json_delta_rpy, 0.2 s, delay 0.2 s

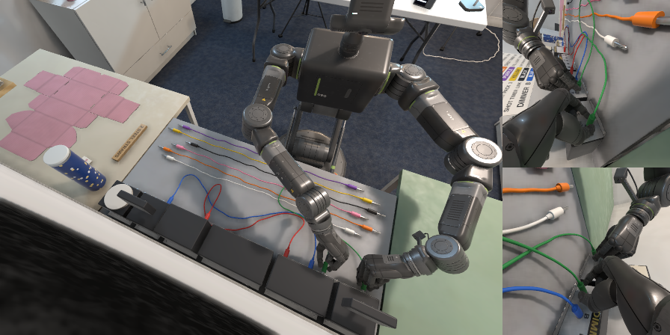R 736 92 39, 63 -6 -78, 10 100 0, 4, tips 15 35 124, 16 62 126, 6 45 63, -10 43 56, -22 42 51. L 751 210 40, 65 -9 -76, 12 99 -1, 5, tips 15 -33 124, 16 -61 126, 7 -45 63, -11 -43 56, -22 -42 51. Base. Camera 870 -75 789, -46 -18 -87, -31 95 -3

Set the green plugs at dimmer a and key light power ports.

{"right": {"position": {"x": -9.0, "y": 0.9, "z": -2.2}, "rotation": {"roll": -0.4, "pitch": -1.5, "yaw": -0.5}, "grip": 0.07, "middle": {"middle_x": 0.3, "middle_y": 0.0, "middle_z": 1.4}, "ring": {"ring_x": 0.3, "ring_y": -1.4, "ring_z": 1.5}, "little": {"little_x": -0.3, "little_y": 0.0, "little_z": 1.0}}, "left": {"position": {"x": -11.8, "y": 2.5, "z": -2.5}, "rotation": {"roll": 0.0, "pitch": -0.4, "yaw": 0.4}, "grip": 0.09, "index": {"index_x": -1.0, "index_y": 0.2, "index_z": 0.6}, "middle": {"middle_x": 0.0, "middle_y": 0.2, "middle_z": 3.3}, "ring": {"ring_x": 0.2, "ring_y": 0.2, "ring_z": 4.4}, "little": {"little_x": -0.4, "little_y": 0.0, "little_z": 2.9}}}
